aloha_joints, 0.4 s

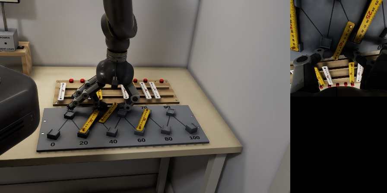R joints 6 47 7 114 -15 24 -118, 534 6 4, -2 3 -100, -47 88 4, 30, tips 0 -28 158, 30 125 157, 0 25 160, -30 124 157. Torso joints 783. Camera -144 -406 520, 79 35 -50, 45 -89 10
[0.109, 0.819, 0.118, 1.982, -0.259, 0.422, -2.053, 0.19, 0.000, -0.028, 0.158, 0.030, 0.125, 0.157, 0.000, 0.025, 0.160, -0.030, 0.124, 0.157, 0.783]

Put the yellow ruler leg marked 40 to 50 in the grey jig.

[0.110, 0.821, 0.120, 1.981, -0.258, 0.422, -2.054, 0.12, 0.000, -0.023, 0.158, 0.030, 0.125, 0.157, 0.000, 0.018, 0.160, -0.030, 0.125, 0.157, 0.783]
